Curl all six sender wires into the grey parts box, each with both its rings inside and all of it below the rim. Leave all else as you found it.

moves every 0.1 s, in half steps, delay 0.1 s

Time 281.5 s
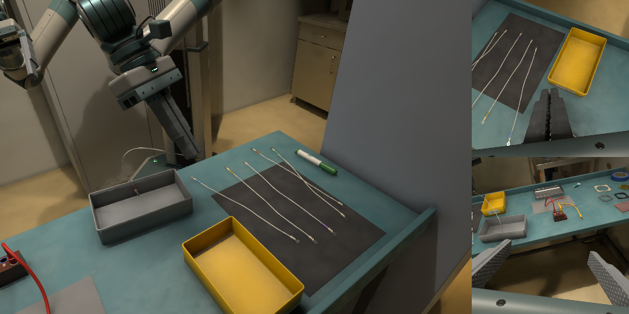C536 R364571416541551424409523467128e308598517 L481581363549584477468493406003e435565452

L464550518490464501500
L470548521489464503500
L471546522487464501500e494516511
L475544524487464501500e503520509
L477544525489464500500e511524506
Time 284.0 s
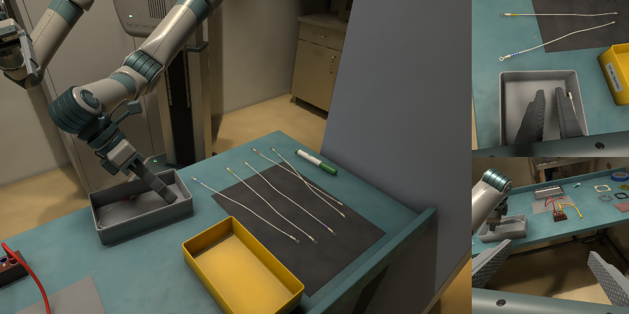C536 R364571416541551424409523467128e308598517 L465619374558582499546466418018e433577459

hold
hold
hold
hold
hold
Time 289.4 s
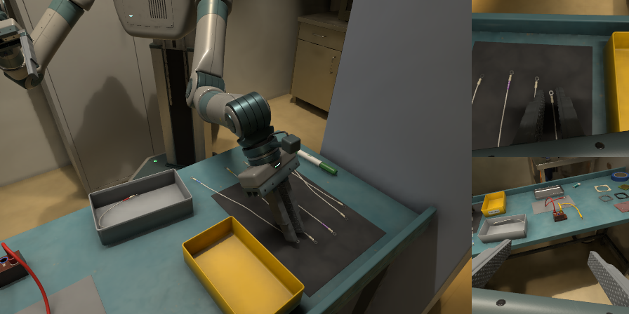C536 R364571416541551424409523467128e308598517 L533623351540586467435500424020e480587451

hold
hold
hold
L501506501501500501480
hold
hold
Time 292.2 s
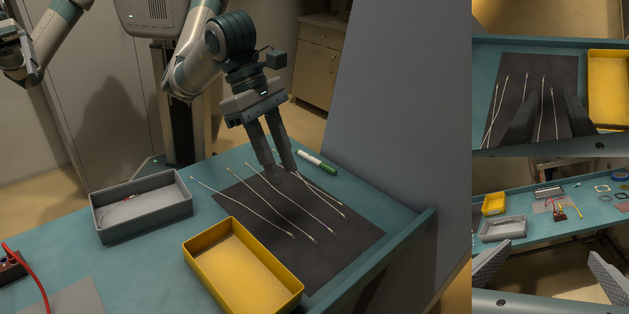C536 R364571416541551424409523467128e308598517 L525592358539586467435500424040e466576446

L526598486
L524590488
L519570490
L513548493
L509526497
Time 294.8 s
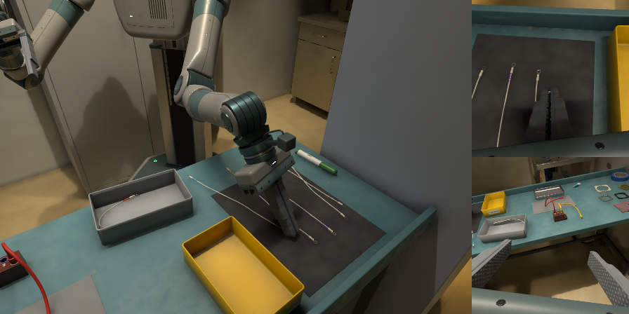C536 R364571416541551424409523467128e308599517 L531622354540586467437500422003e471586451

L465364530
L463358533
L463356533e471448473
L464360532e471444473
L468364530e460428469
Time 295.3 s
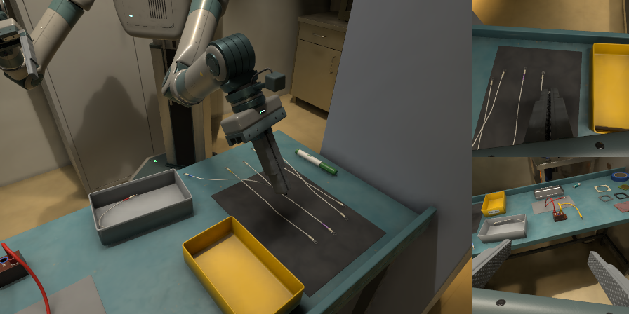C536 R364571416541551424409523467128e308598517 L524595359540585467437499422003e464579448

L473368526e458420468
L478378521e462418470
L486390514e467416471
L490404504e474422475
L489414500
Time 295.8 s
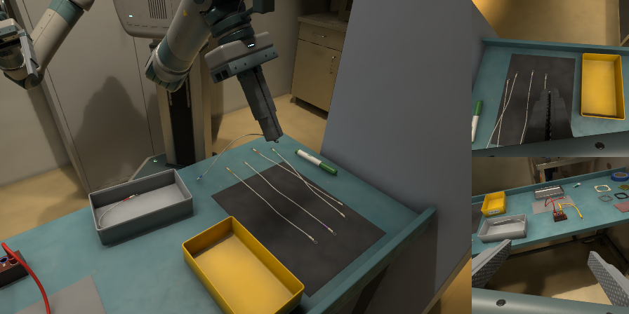C536 R364571416541551424409523467128e308598517 L519567364540586467437499422003e455561441

L482422493
L473428487e473428487
L461436479499502499500e466430491
L448442472
L437450466
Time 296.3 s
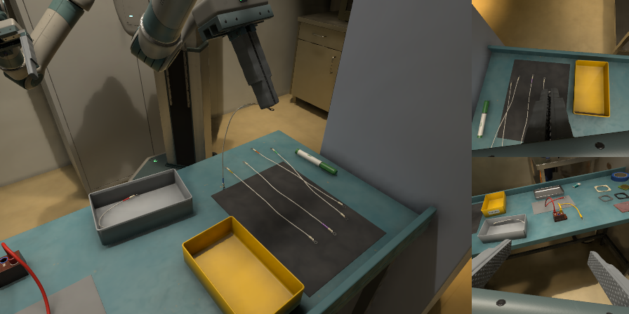C536 R364571416541551424409523467128e308598517 L514553362540586467437500422003e451549438

L429456460499502499500
L423464457499504499500
L420470457
L426478460497504500500
L434484466
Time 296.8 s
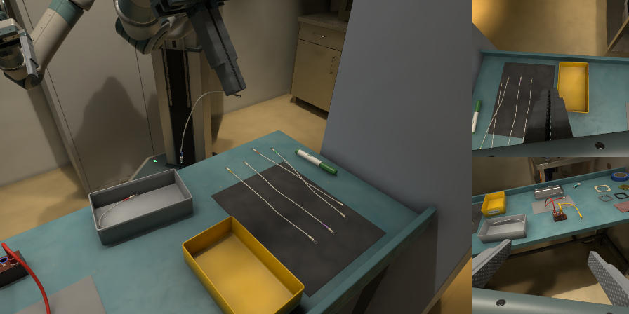C536 R364571416541551424409523467128e308598517 L500545353541585466436500423003e446539438

L452492474
L469494482
L483498491
hold
hold
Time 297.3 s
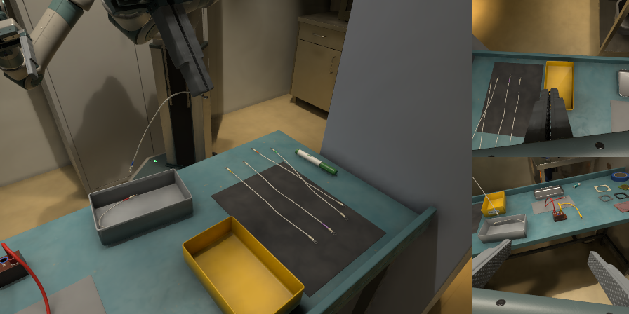C536 R364571416541551424409523467128e308598517 L489543348540585465435500424003e443534438

hold
hold
hold
hold
L506500503
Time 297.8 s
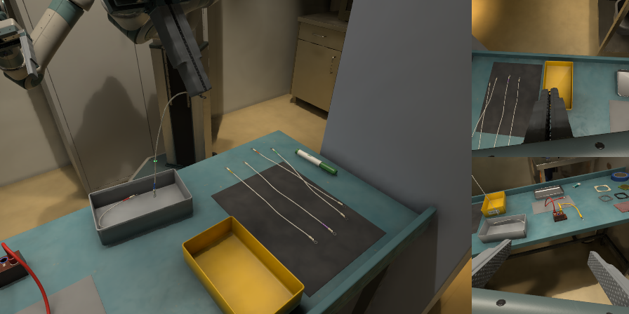C536 R364571416541551424409523467128e308598517 L489543347540585465435500424003e443534439

hold
hold
hold
hold
hold
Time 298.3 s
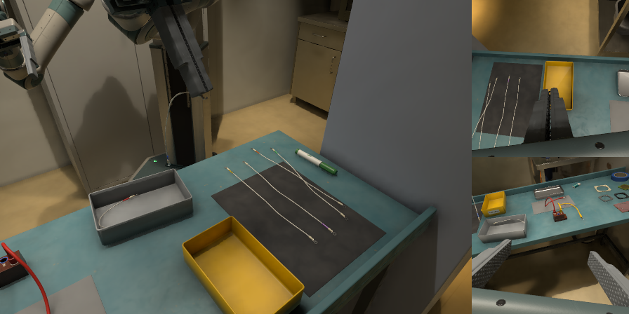C536 R364571416541551424409523467128e308598517 L489543348540585465435500424003e443534438

hold
hold
hold
hold
hold
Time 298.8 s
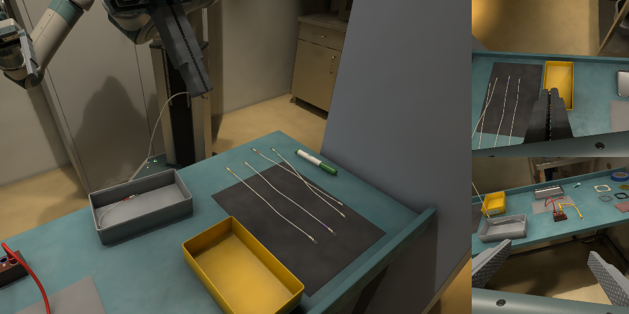C536 R364571416541551424409523467128e308598517 L489543348540585465435500424003e443534438

hold
hold
L503500503
L504516504
L508540509
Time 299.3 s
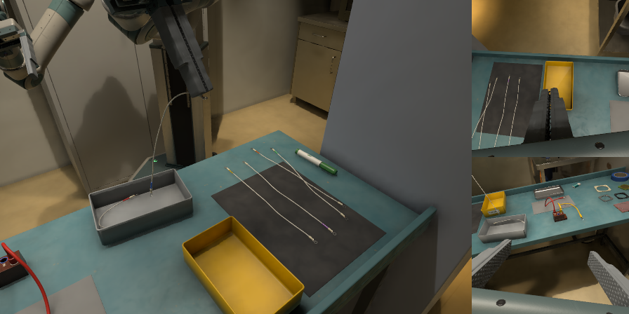C536 R364571416541551424409523467128e308598517 L489543348540585465435500424003e443535439

L512570519e494566514
L516592531500496500500
L516600546500490500500
L512598555500482500500
L499590557499474501500
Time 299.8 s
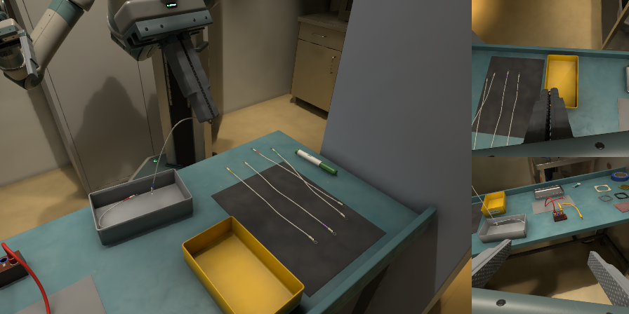C536 R364571416541551424409523467128e308598517 L491557352541585465436499423003e441547442

L483582552496470501500
L471572539496466501500
L461564529494466503500
L457556519494466503500
L454554513493468504500
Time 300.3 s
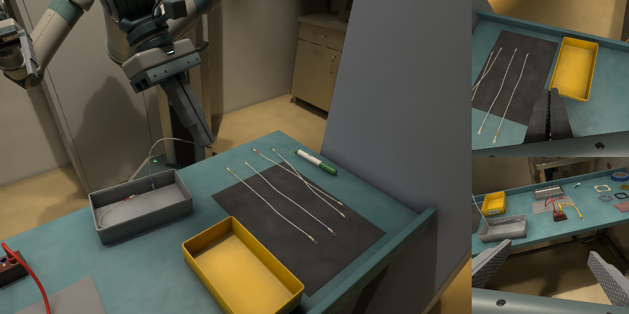C536 R364571416541551424409523467128e308598517 L488574361546584472454496411003e434560450

L456552512493468504500e490518515
L457552510491468503500e500524511
L463548513491466503500e508528509
L469550516489466503500e504526510
L474546519489464503500e501520510
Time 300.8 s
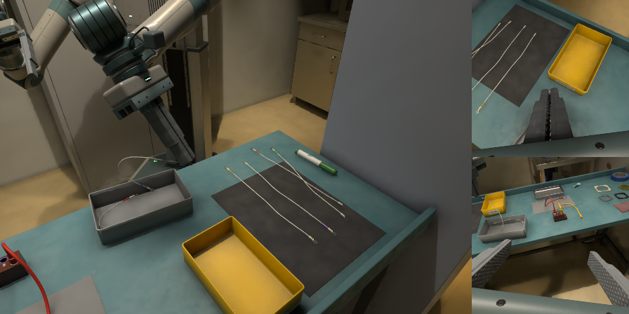C536 R364571416541551424409523467128e308598517 L478587363551584480479489403003e431566454

L476546521489464503500e501520510
L478544524489462500500e508522506
L480546522489462500500e510522507
L483546525489462500500e505518509
L484546524487464501500e507518504
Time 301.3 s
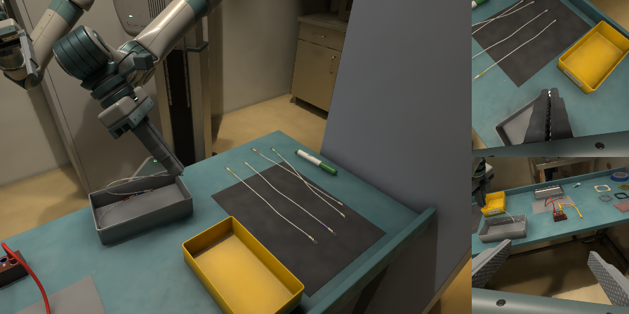C536 R364571416541551424409523467128e308598517 L473595367555582486503482402003e431570456

L484546524487464501500e511518503
L485550522487464501500e513518502
L488556520487464501500e510512502
L491562517487466501500e507510502
L495566513487470501500e508510500
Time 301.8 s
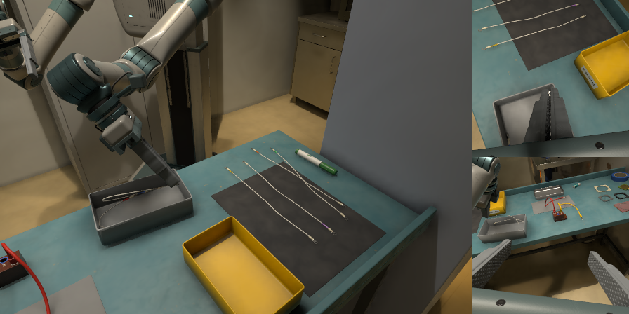C536 R364571416541551424409523467128e308599517 L469606371558582494528473408003e432574458

L498564510489474500500
L501550507490480501500
L503536506493486501500
L503518503496492501500
L503508503
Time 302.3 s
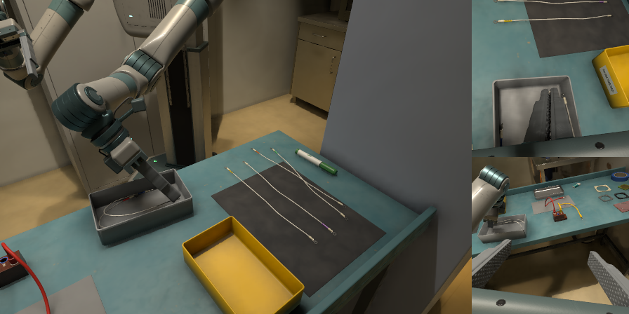C536 R364571416541551424409523467128e308598517 L468618373558581498545466417003e434576459

hold
hold
hold
hold
hold
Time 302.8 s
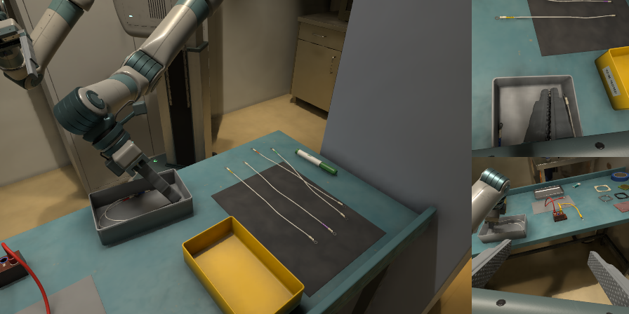C536 R364571416541551424409523467128e308598517 L468619373558581498546466418003e434576459

hold
hold
hold
hold
hold
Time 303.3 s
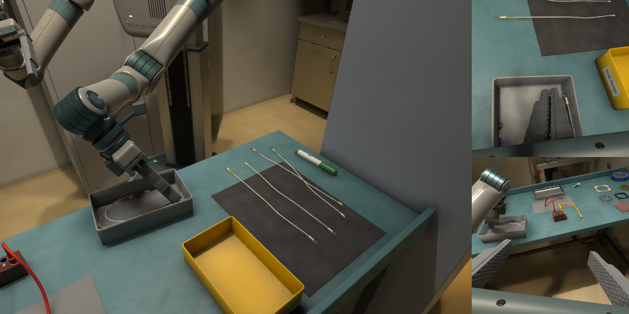C536 R364571416541551424409523467128e308598517 L468619373558581498546466418003e434576459

L501498501500500500515
hold
hold
hold
hold
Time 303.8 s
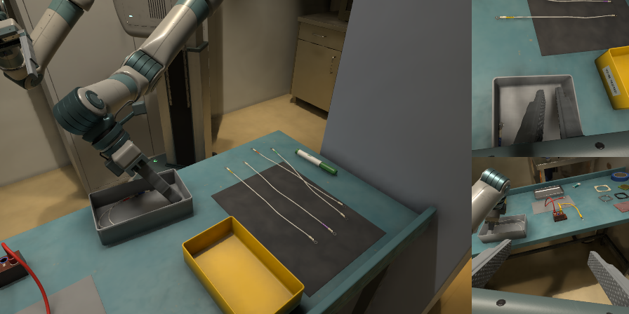C536 R364571416541551424409523467128e308598517 L468619373558581499546466418018e434576459

hold
hold
hold
hold
hold
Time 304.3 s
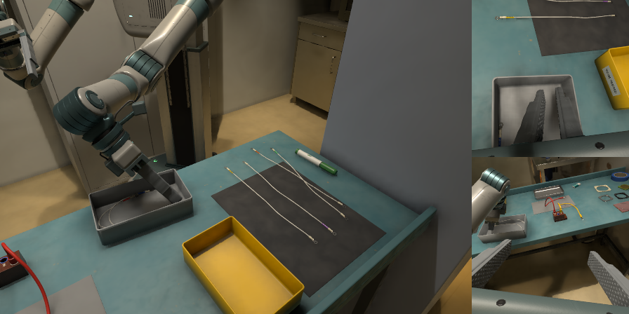C536 R364571416541551424409523467128e308598517 L468619373558581499546466418018e434576459

hold
hold
hold
hold
hold
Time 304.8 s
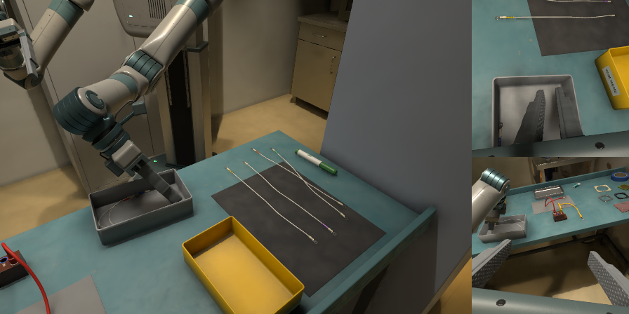C536 R364571416541551424409523467128e308598517 L468619373558581499546466418018e434576459

L497480503503500503500
L493458504507500504500
L486426503513502507500
L486406503517504509500
L500410500518510507500
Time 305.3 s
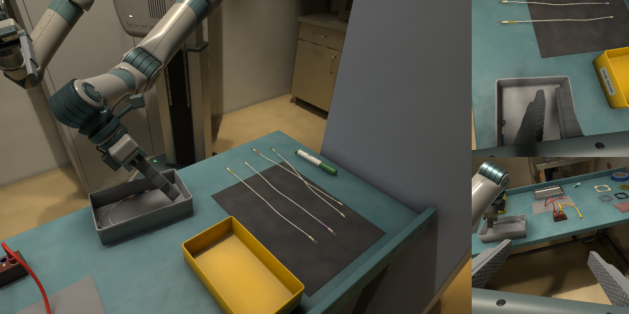C536 R364571416541551424409523467128e308598517 L467614373557582501546469417018e433573457

L520428498517516506503
L545458492514524503500e527494482
L563478487508532500504
L572492483507536499500
L572498483506538497500
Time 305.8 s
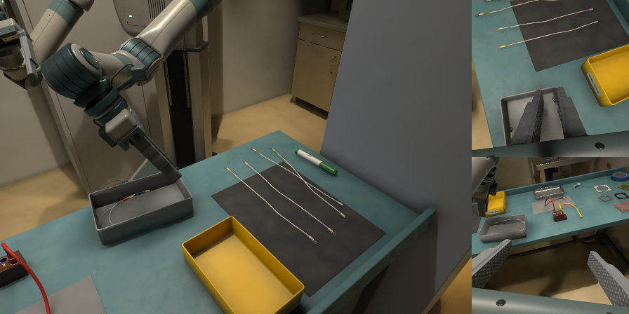C536 R364571416541551424409523467128e308599517 L473601372554584502533481408023e436569452

L575498483506538497500
L575502483506538497503
L575500483506540497500
L577502482506540497500e542534501
L577500482506542497500
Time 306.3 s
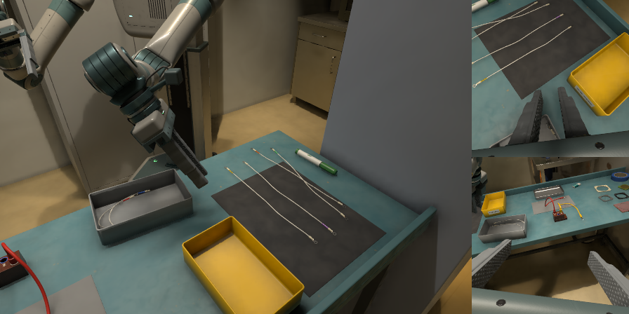C536 R364571416541551424409523467128e308598517 L486601368554584492509485402026e441574453

L577500482506542497504
L577500482506542497500
L575502483506542497500
L575502483506542497500
L577500482506544497504e560522493
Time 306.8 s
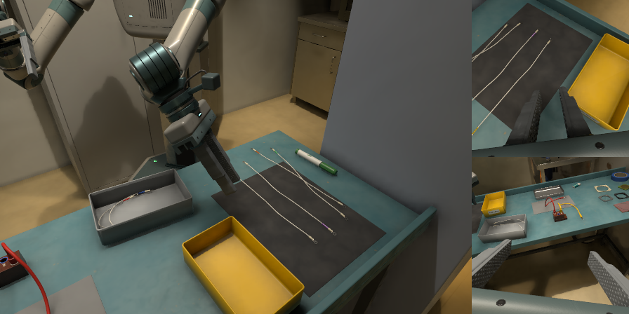C536 R364571416541551424409523467128e308598517 L504601364551583478475490404030e452582453

L577500482506544497500e564520491
L578502480507544499500e569518492
L578500480507544499500e570512489
L580500482507544499504e572508489
L580500482506544497500e574506490
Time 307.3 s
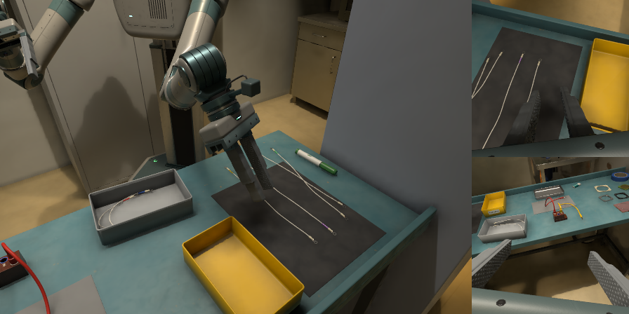C536 R364571416541551424409523467128e308599517 L520602359543584468446495416038e466585451

L581504483504544499500e567500489
L578510483504540499500e555492488
L574520482504536499500e541486485
L561540480504526499500e536490491
L550558480501516499500e533500496
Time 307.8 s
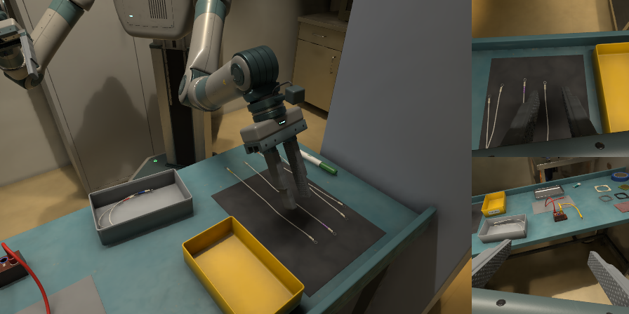C536 R364571416541551424409523467128e308598517 L536604355534585460424499435038e477584449

L536558482500508500500e518500499
L524548488e502496496
L511526495e493492496
Le492494497
hold
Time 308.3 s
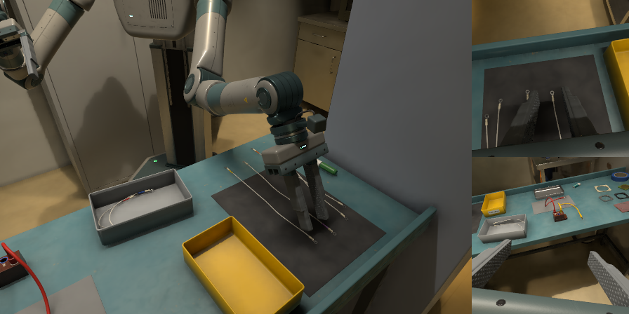C536 R364571416541551424409523467128e308598517 L542615352531586459421500439038e479584449

hold
hold
L501498501
hold
hold
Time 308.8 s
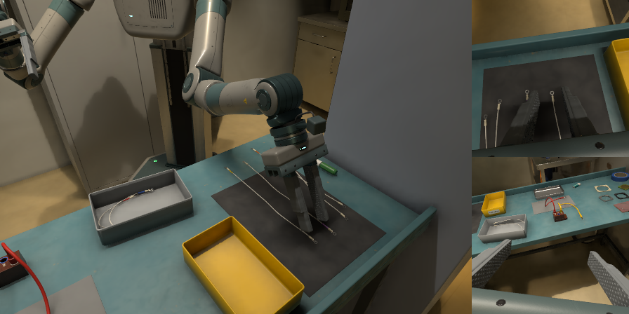C536 R364571416541551424409523467128e308598517 L542615352531585459421500439038e479584449

hold
hold
hold
hold
hold
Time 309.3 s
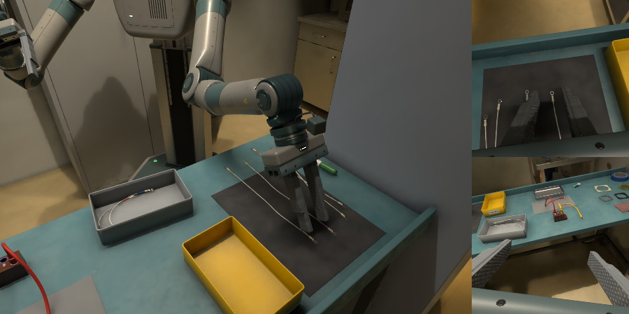C536 R364571416541551424409523467128e308598517 L542615352531585459421500439038e479584448

hold
L501508501500500500482
L501520499
L504536496
L506544494
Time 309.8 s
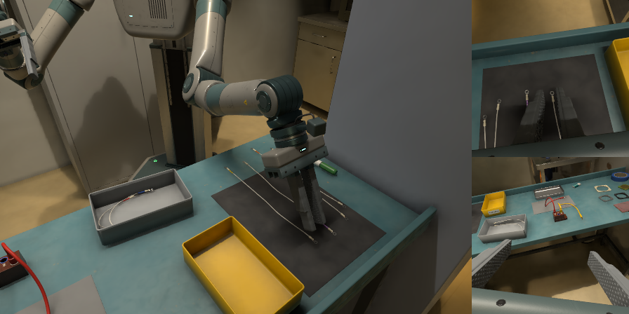C536 R364571416541551424409523467128e308598517 L542616351531585459421500439020e479584449

L506542494
L503534497
hold
hold
L499504501
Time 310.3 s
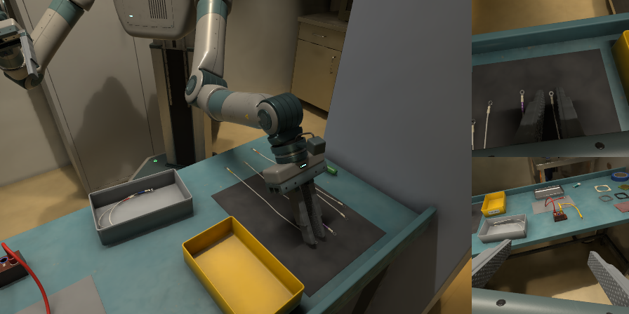C536 R364571416541551424409523467128e308598517 L543624350532585459421500439020e480586450

hold
L499504501501500499480
hold
hold
hold
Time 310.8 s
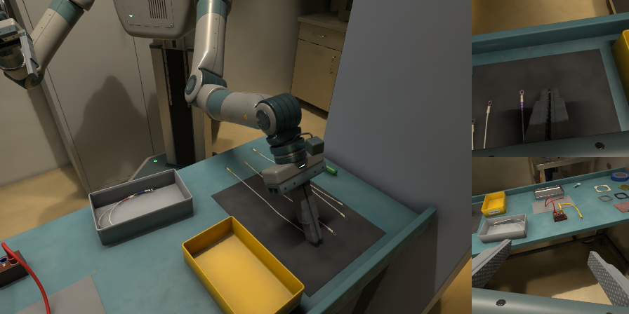C536 R364571416541551424409523467128e308598517 L543624350532585459421501439003e480586450

hold
hold
L497480508
L490454515
L483412525
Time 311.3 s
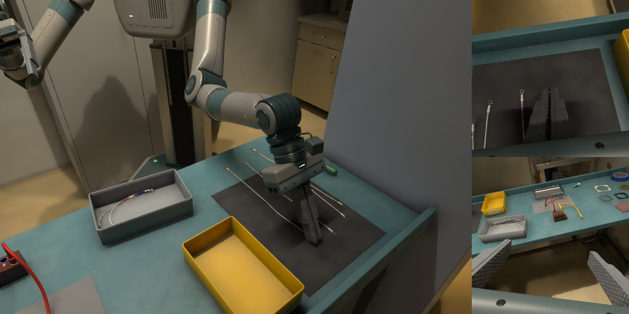C536 R364571416541551424409523467128e308598517 L543622351532585459421501439003e479585450

L475380535e472476485
L471362539e471468481
L469356540e475460477
L471356539e471450473
L471358539e455430465
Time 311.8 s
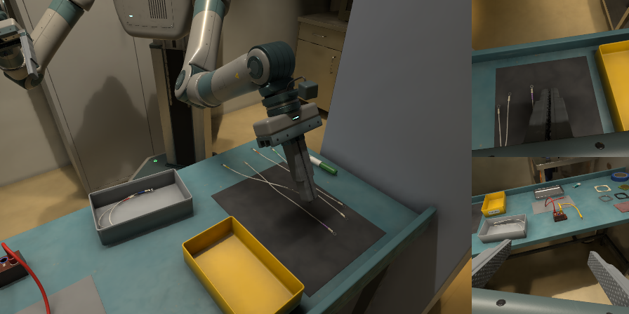C536 R364571416541551424409523467128e308598517 L538598357532585458421501439003e474582448

L474362536e451420464
L475368532e444406462
L484378524e461410465
L490390515e467410468
L490404507e472416474
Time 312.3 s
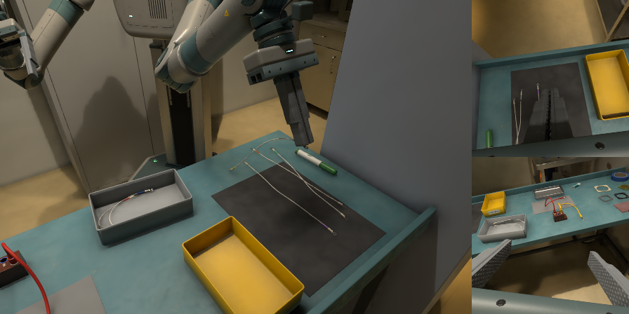C536 R364571416541551424409523467128e308598517 L533571363532585459421500439003e464566441

L487414501500498500500e476422478
L479422495500496500500e482436484
L469428491
L455436485500494500500
L445444480500492500500
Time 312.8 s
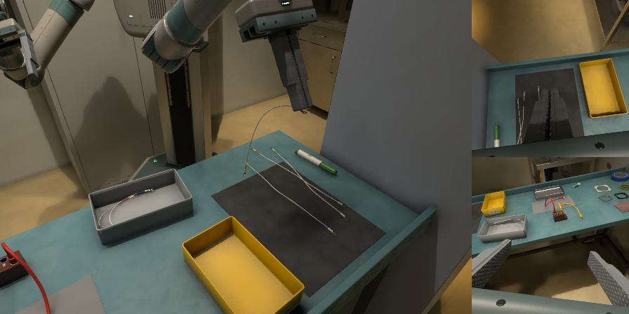C536 R364571416541551424409523467128e308599517 L529554363533585459422501438003e459551436

L433452476499490499500
L421458473499490499500
L407466467497488500500
L399472464497486500500
L390480461497486500500
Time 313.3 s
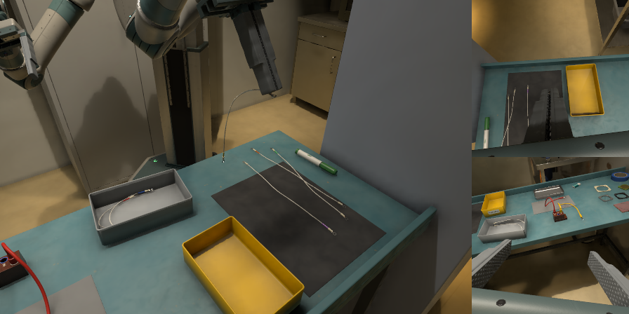C536 R364571416541551424409523467128e308598517 L513546356536585462427501432003e452542436

L393486461499486499500
L403490465499488499500
L420494471497490500500
L442494480499494501500
L463496488499496501500
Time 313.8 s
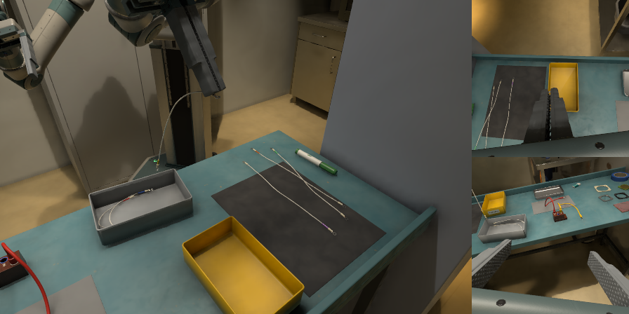C536 R364571416541551424409523467128e308598517 L492543349541584465434501425003e443536439

L482496495
L493498498
hold
hold
hold
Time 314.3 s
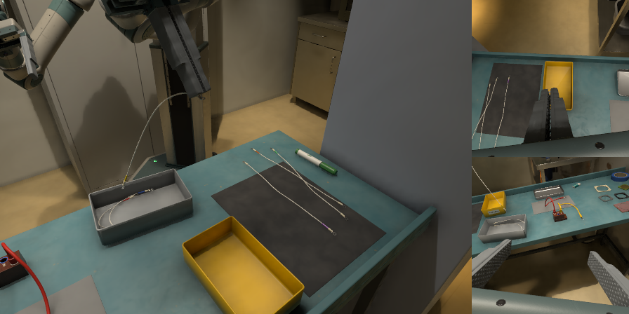C536 R364571416541551424409523467128e308599517 L488543347541584465435500424003e442534439

hold
hold
hold
hold
hold
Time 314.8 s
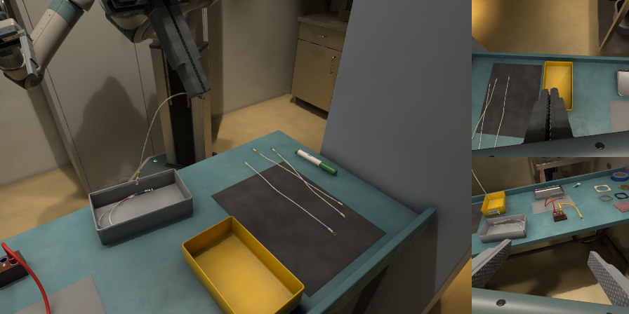C536 R364571416541551424409523467128e308599517 L489543347541584465434500424003e442534439

hold
hold
hold
hold
hold
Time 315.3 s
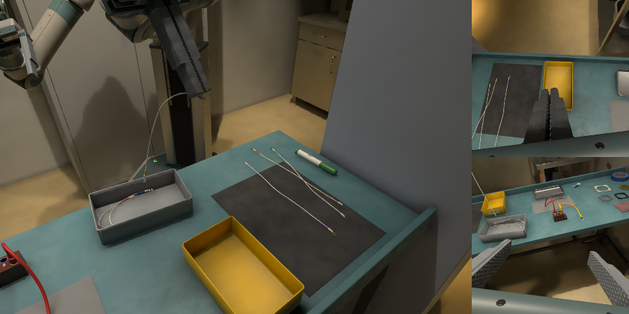C536 R364571416541551424409523467128e308598517 L489543347541584465434500424003e442534439

hold
hold
hold
hold
hold
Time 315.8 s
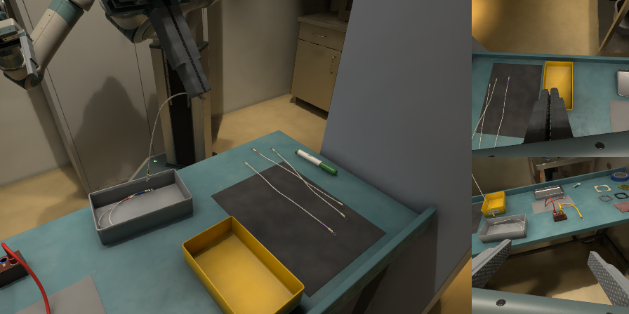C536 R364571416541551424409523467128e308598517 L489543347541584465434500424003e442534439

hold
hold
hold
hold
hold
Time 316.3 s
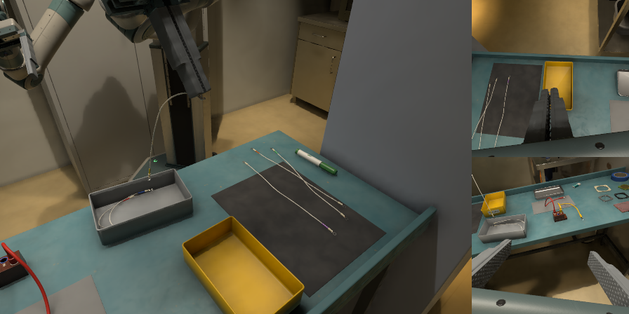C536 R364571416541551424409523467128e308599517 L489543347541584465434500424003e442534439

hold
hold
L506518506e506520500
L510540510e507540502
L517572520500498500500e497566511
L519592532500494500500e488580520
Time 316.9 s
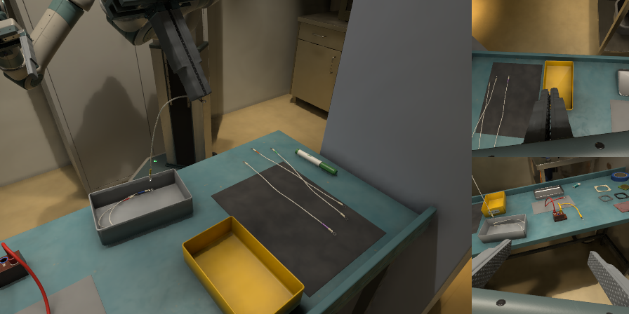C536 R364571416541551424409523467128e308599517 L489545348541584465434500424003e442536439

L517600547500488500500
L512596558500482500500
L497588558499476501500
L483582552497470503500
L470574538494466503500
